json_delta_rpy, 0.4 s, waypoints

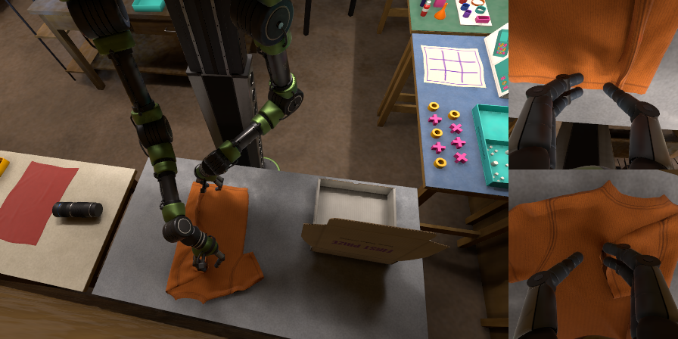R 598 59 853, 38 3 -93, 26 -96 7, 28, tips 0 -23 146, 12 22 147, -12 22 147. L 272 -10 846, 0 -1 -100, 0 -100 1, 28, tips 0 23 145, 12 -22 147, -12 -22 147. Base. Camera 742 346 1943, -45 -15 -88, -15 98 -9

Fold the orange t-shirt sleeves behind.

{"right": {"position": {"x": -3.7, "y": 3.3, "z": 37.8}, "rotation": {"roll": 0.0, "pitch": 0.1, "yaw": 0.0}, "grip": 0.24, "thumb": {"thumb_x": 0.0, "thumb_y": -1.0, "thumb_z": 0.0}, "index": {"index_x": 0.0, "index_y": 0.6, "index_z": 0.0}, "middle": {"middle_x": 0.0, "middle_y": 1.0, "middle_z": 0.0}}, "left": {"position": {"x": 0.3, "y": 24.4, "z": 34.9}, "rotation": {"roll": 0.2, "pitch": -0.1, "yaw": 0.0}, "grip": 0.24, "thumb": {"thumb_x": 0.0, "thumb_y": 1.0, "thumb_z": 0.0}, "index": {"index_x": 0.0, "index_y": -1.0, "index_z": 0.0}, "middle": {"middle_x": 0.0, "middle_y": -0.5, "middle_z": 0.0}}, "base": {"forward": 0.2, "left": 0.0, "turn_left": 0.0}}
